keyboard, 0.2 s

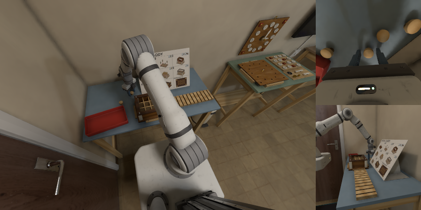R -212 716 610, 0 100 0, 50 0 86, 46. Base. Camera 738, 0 83 56, 100 0 0

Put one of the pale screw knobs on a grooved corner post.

> x40
